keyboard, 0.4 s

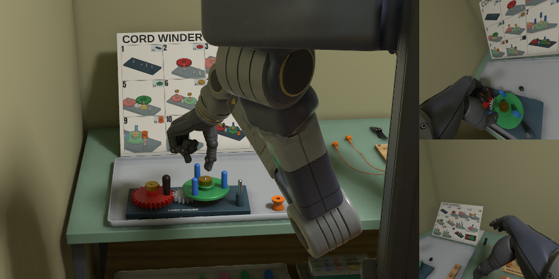R 362 410 1308, -65 72 26, -1 -35 94, 96, tips 15 -12 123, 21 106 124, 4 106 125, -13 107 122, -28 104 102. L -30 590 1257, 5 100 8, 76 2 -65, 23, tips 15 -21 124, 15 -73 126, 6 -44 74, -10 -40 66, -22 -40 59. Base. Camera 1499, 0 40 92, 100 1 0

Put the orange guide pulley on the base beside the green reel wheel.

L> d84 f3 s6 i8 q10 l4
